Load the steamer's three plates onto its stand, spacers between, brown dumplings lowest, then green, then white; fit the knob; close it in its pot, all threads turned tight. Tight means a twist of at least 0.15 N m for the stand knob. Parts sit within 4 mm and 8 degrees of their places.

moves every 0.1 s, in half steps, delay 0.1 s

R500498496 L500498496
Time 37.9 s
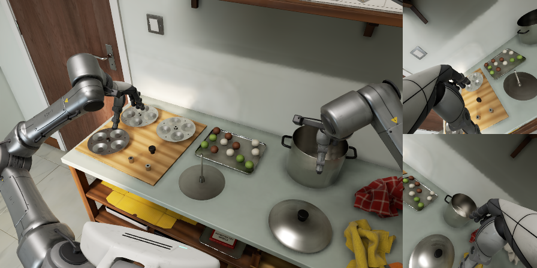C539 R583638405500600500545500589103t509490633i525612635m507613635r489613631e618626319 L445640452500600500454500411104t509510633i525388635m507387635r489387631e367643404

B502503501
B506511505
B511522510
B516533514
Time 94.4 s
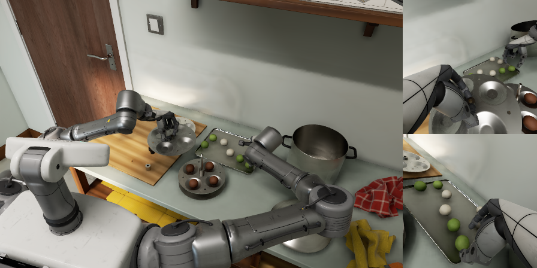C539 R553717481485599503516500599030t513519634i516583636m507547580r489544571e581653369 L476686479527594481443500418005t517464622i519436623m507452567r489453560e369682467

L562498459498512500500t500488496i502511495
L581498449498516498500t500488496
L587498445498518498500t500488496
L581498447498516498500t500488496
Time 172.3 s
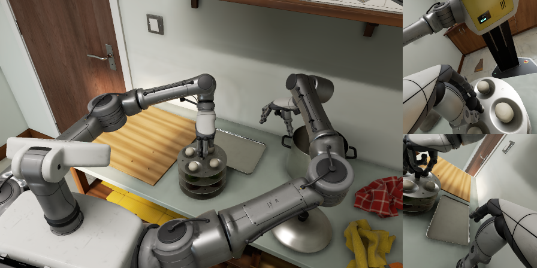C539 R573674478500600500432500574103t509490633i525613635m507613635r489544571e577634376 L504687462500600500493500600027t515473634i526430636m507430635r489453560e426641458

L494498499500404500500t500503500i499496500m500496500
L492496499500394500500t499505500i499490499m500494500r500502504
L494496497500392498500t499504500i499492499r500501505e397458527
L498496498500394496500t500501500i500496499r500501506
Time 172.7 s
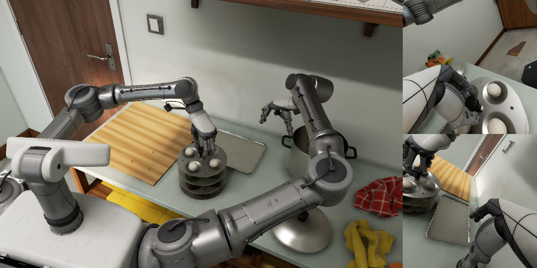C539 R572674478500600500432500574103t509490633i525613635m507613635r489544571e577633376 L503687462498600501424498565038t514477634i525422636m507424636r489454563e400634467

L498496498500398496500t500499500i500501500r500501506e441406491
L498498496500408498500t500498500
L496496496500416498500r500502504
L496498496500420498500e498450482
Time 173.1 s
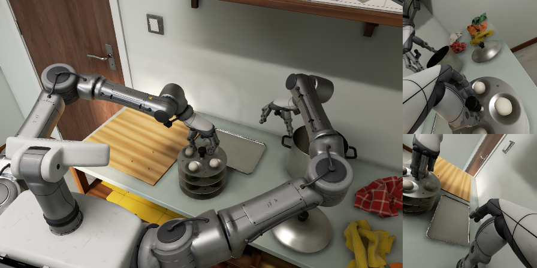C539 R573674478500600500432500574103t509490633i525613635m507613635r489544571e577634376 L503687462498600500400498509037t514476634i525423635m507423636r489455569e393618465

L494498497500420498500e502492496
L496500500500412498500r500500501
L498498500502402498500
L500496498502396498500
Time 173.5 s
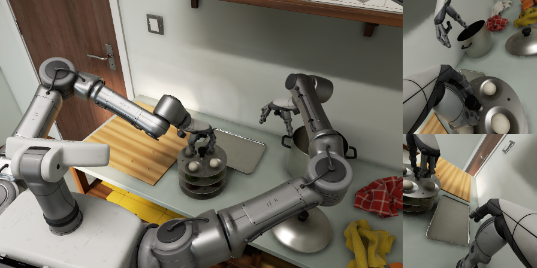C539 R572674479500600500432500574103t509490633i525613635m507613635r489544571e577634376 L503687462500600499419499441037t514476634i525423636m507423636r489457571e396611461

L500498496502392500500e586478463
L498498498502392502500
L498498498502394502500e599484449
L496498498502394502500
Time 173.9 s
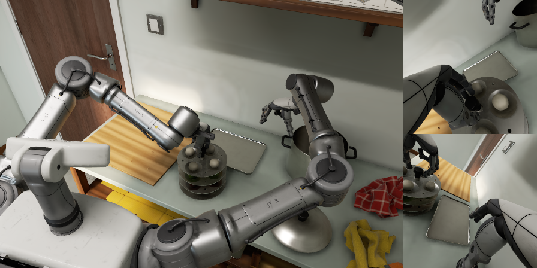C539 R573674478500600500432500574103t509490633i525613635m507613635r489544571e577634376 L504687462501600499485499401037t514476634i525423636m507423636r489457571e414607453

L496498498500394502500e599504445
L496498498500394504500e598506436
L498498496500394504500
L499498494500400502500e578544461
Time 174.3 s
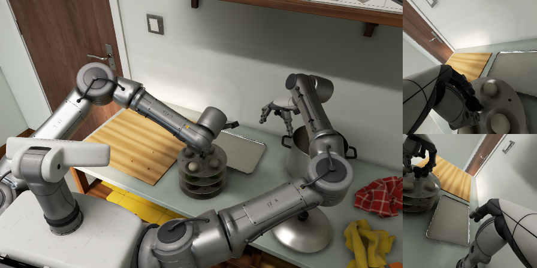C539 R573674478500600500432500574103t509490633i525613635m507613635r489544571e577634376 L503687462501600500559499419037t514476634i525423636m507423636r489457571e433608442

L496498496500414502500e558562483
L494500497500442502500e537556495
hold
L496498496
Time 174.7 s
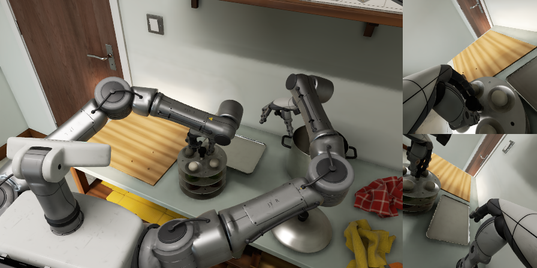C539 R572674479500600500432500574103t509490633i525613635m507613635r489544571e577634376 L503687462500600500588500452037t514476634i525423636m507423636r489457571e440617440

L496496496500500500500
hold
Li500501500m500501500
L498500500t501496500i500505500m500505500
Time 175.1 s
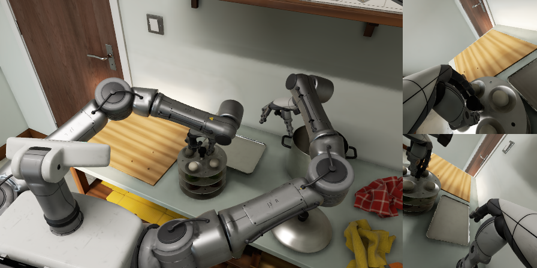C539 R573674478500600500432500574103t509490633i525613635m507613635r489544571e577634376 L503686462500600500588500452037t514476634i525423636m507423636r489457571e440617440

L498500500500502500500t501495500i500505500e509502493
Li500505500m500506500e507500493
L496496498500502500500t501496500i500505500m500506500
Lt500501500i500506500m500506500
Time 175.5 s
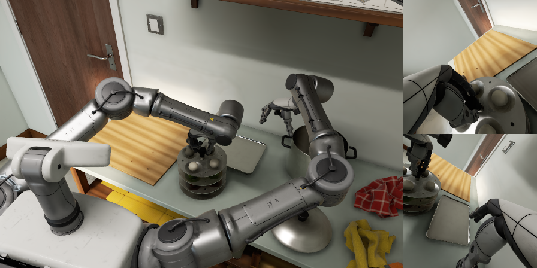C539 R573674478500600500432500574103t509490633i525613635m507613635r489544571e577633376 L503687462500600500587500451027t515472634i526428636m507429636r489457571e440616439

Lt500495499i500503499m500503499r500500499
L498498498500510500500t501486497i499505498m500505497r500500497
L498498498500528500500t502478494i499508497m500508496e492488501
L498498498500556500500t502480494r500500497e478462500
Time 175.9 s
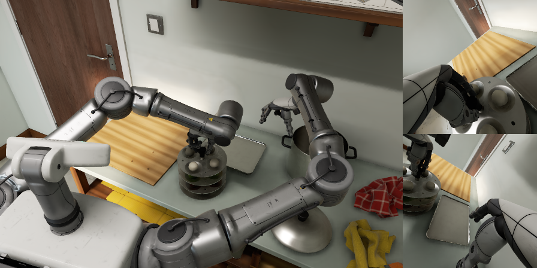C539 R573674478500600500432500574103t509490633i525613635m507613635r489544571e577634376 L503687462500600500582500443024t515470634i526429635m507430636r489456569e439614440

L496498500500584500500t502480494i498511497m499511496r500500497
L496496500500600498500t502481494r500500497e435464534
L498496500500604498500t502481494r500500497
L498496500500606498500t502480494i499511497m500510496r500499497
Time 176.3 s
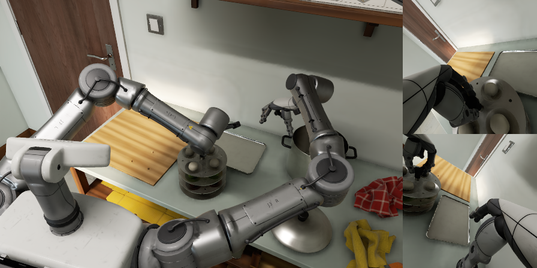C539 R572674478500600500432500574103t509490633i525613635m507613635r489544571e577634377 L503687462499600500527500404024t515470634i525430635m506431635r489456565e426606445

L498496500498604498500t502480494r500499497e413500553
L498496498498604498500t502480494r500499497
L498496498498606498500t501480494e409520550
L498498498498606498500t501480494r500499498
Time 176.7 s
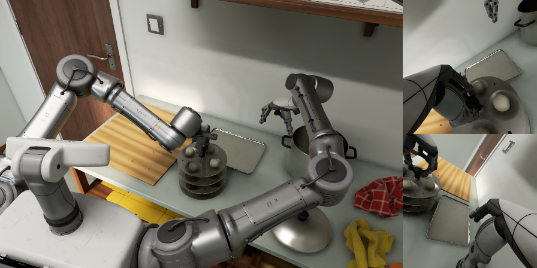C539 R572674478500600500432500574103t509490633i525613635m507613635r489544571e577634376 L503687462499600500452499412024t515470634i526430635m506431635r489455562e407606456

L496496498498604498500t501480494e422530539
L496496498498600498500t501480494r500498499
L496496498498594498500t501480494
L498496500498588498500t501480494
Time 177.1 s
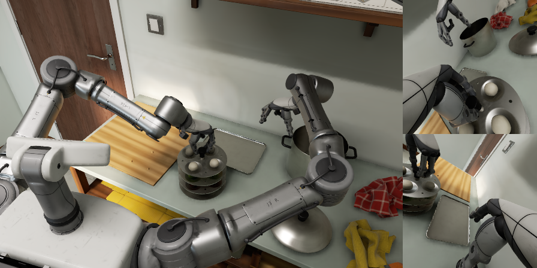C539 R573674478500600500432500574103t509490633i525613635m507613635r489544571e577634376 L503687462499600500405499469023t515470634i526430635m506430636r489453560e393611462

L498496500498580498500t501480494e497520510
L498496500498576498500t501480494
L498496500498582500500t501480494
L498496500498588500500t501480494
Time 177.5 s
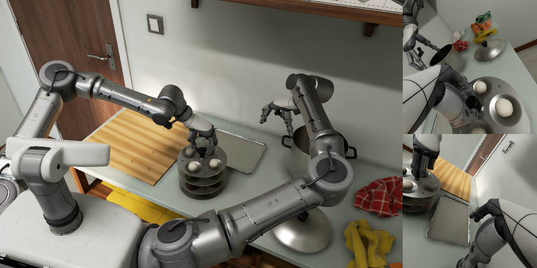C539 R573674478500600500432500574103t509490633i525613635m507613635r489544571e577633376 L503687462499600500404499527023t515470634i526430636m506431635r489453560e393621466

L498496498498596500500t501480494e559594509
L496496498500602500500t501480494
L498496498500604500500t501480494
L496496498500606502500t501480494e626538459
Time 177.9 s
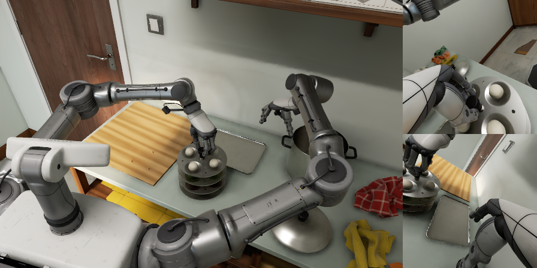C539 R573674478500600500432500574103t509490633i525613635m507613635r489544571e577634376 L504687462501600500446500584023t515470634i526430636m506431635r489453560e408638466

L496496498500598502500t501480494
L496496498500586502500t501481494
L494496495500556502500t501481494
Lt501481494
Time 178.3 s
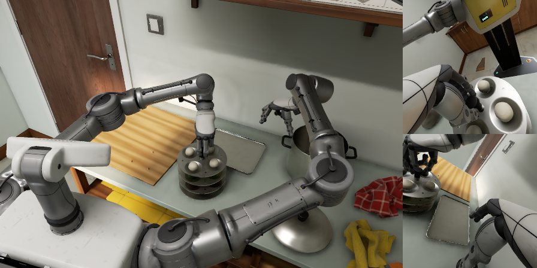C539 R573674478500600500432500574103t509490633i525613635m507613635r489544571e577633376 L504687462501600499503501600023t515470634i526430636m506431635r489453560e427641457

L494496497t501480494
Lt501480494
L494496497502500502500t501483495i498509497m500508497
Lt500493498i499504499m500503499
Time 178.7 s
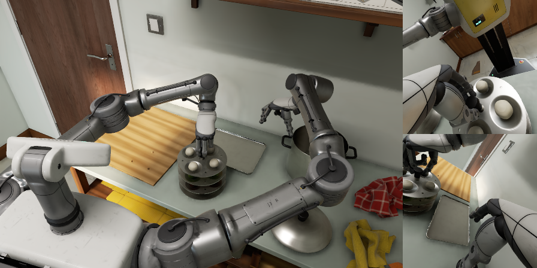C539 R573674478500600500432500574103t509490633i525613635m507613635r489544571e577633376 L504687462500600500505500600023t515470634i526430636m506431635r489453560e428640456

L496496498500498500500t500501500i500499500m500499500
L496496498500486500500e494494501
L494496497500470500500i500499500m500499500
L494496497500440500500t500500499i500499500
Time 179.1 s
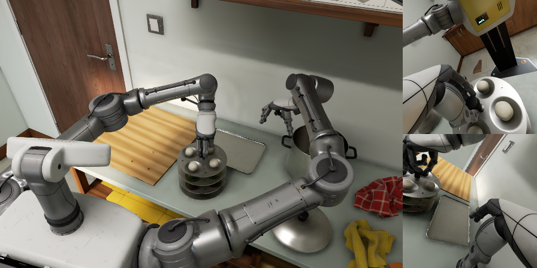C539 R573674478500600500432500574103t509490633i525613635m507613635r489544571e577633376 L503687462500600500494500600027t515472634i526428636m506429636r489453560e425639458

L496498500500412500500t500502500i500498500m500498500e406492546
L496498500500398500500t499505500i500494500m500494500r500501502
L494498497500394498500i500495500r500502506
L496498496500392498500t500502500r500503507e406440516
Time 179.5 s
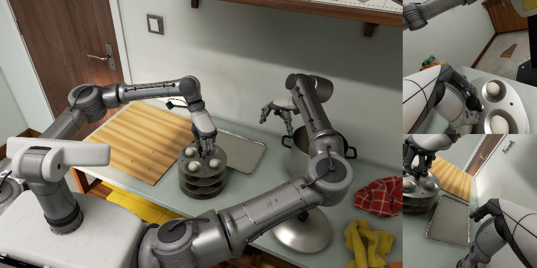C539 R572674478500600500432500574103t509490633i525613635m507613635r489544571e577634376 L503687463498600501431498572036t514476634i526423636m506424636r489454563e403634467

L498498498500394498500r500502507
L498496498500404496500r500501505e460396478
L498498496500416496500e492382459
L496498496500424498500r500500502
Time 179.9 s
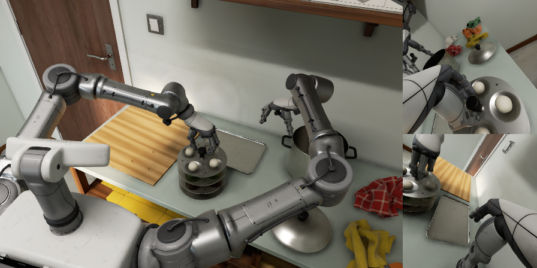C539 R573674478500600500432500574103t509490633i525613635m507613635r489544571e577634376 L504687463499600500400499510037t514476634i526422636m506423636r489456570e394612462

L496498496500428498500
L494498495500428498500e516466477
L496500498500418498500
L498500500500404498500
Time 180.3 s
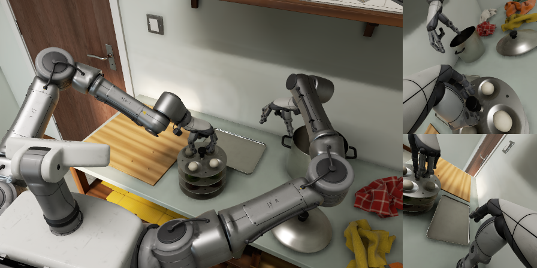C539 R572674478500600500432500574103t509490633i525613635m507613635r489544571e577634376 L503687462499600499411499455037t514476634i526422636m506423636r489456571e397601456

L500498498502396500500e567484468
L500498496502392500500
L498498496502394502500e595480444
L496498498500394502500
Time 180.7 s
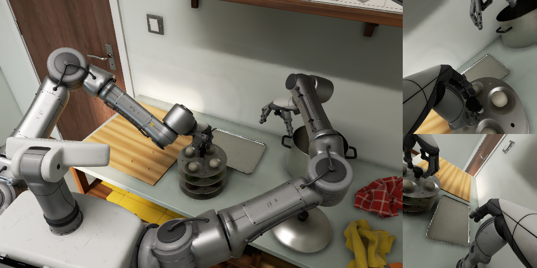C539 R573674478500600500432500574103t509490633i525613635m507613635r489544571e577634376 L503687462500600499467499406037t514476634i526422636m506423636r489456571e413597448

L496498498500392502500e602502439
L496500496502392502500
L499498494502394504500e590546464
L499498494500394502500e575580495
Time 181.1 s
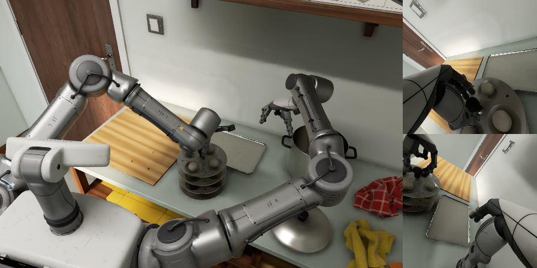C539 R573674478500600500432500574103t509490633i525613635m507613635r489544571e577633377 L504686463501600500544500410037t514476634i526422636m506423636r489456571e431600438

L496502496498402502500e557598511
L494502497498416502500e547598514
L494502495498446504500e532570507
L495502493498478502500
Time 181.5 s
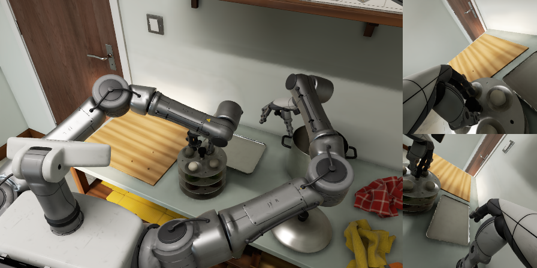C539 R573674479500600500432500574103t509490633i525613635m507613635r489544571e577633376 L503686463500600500587500450037t514476634i526422636m506423636r489456571e439617440

L497500494
hold
Li499502499m500502499
Lt501496500i499506499m500506499
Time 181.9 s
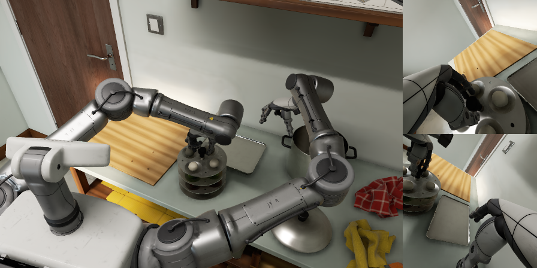C539 R572674478500600500432500574103t509490633i525613635m507613635r489544571e577633376 L503687462500600500588500452037t514476634i526423635m506423636r489456571e440617440

L496498498i500505500e507500493
L496498496500502500500t501496500m500505500e505498492
Lt500497500i500504500m500504500e507502495
Lt500497500i500505500m500501500
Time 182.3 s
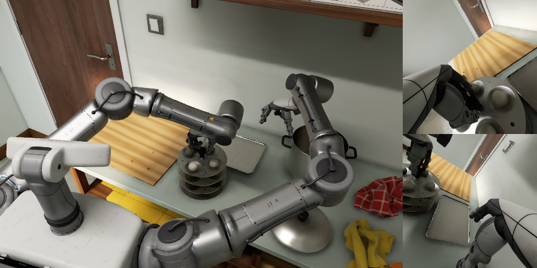C539 R573674478500600500432500574103t509490633i525613635m507613635r489544571e577634376 L503687462500600500587500451028t515472634i526427635m506429635r489456571e440616440

Lt500501500i500501500
L496498498500512500500t500494499i499503499m500503499r500500499e502494496
L496498498500530500500t501486497i499506498m500507498r500500497e492482499
L498498498500558500500t502480494i499509497m500509496e478460498
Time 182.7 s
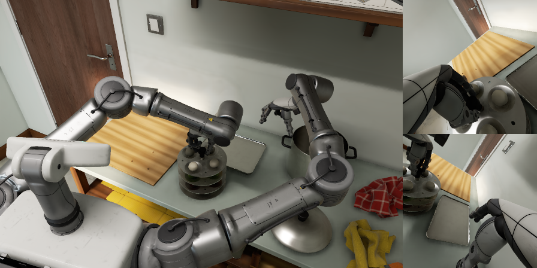C539 R573674478500600500432500574103t509490633i525613635m507613635r489544571e577633376 L503687462500600500582500442025t515471634i526429635m506430635r489456570e439613439

L496498500500586500500t501481494r500500497
L496498500500602498500t501481494i498511497m500510496r500500497
L496498500498604498500t501482495m500510497r500500497
L496496500498606498500t501482495r500500497
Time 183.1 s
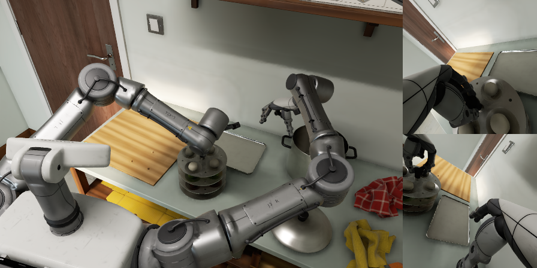C539 R572674478500600500432500574103t509490633i525613635m507613635r489544571e577634376 L503687462499600500526500403023t515470634i526430635m507431635r489456566e425605446

L498498500498604498500t501481495r500499497
L498498498498606498500t501481494r500499497e409514554
L498498498498606498500t501481494r500499497
L498498498498606498500t501481494e414530547
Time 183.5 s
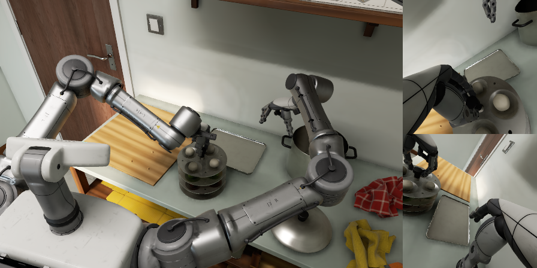C539 R572674478500600500432500574103t509490633i525613635m507613635r489544571e577634376 L503687462498600500450499413023t515470634i525430635m507431635r489455562e406607456

L496498498498604498500t501481494i499510497r500499498
L496498498498600498500t501481494e439524527
L496498498498594498500t501481494r500498499
L498496498496588498500t501482494
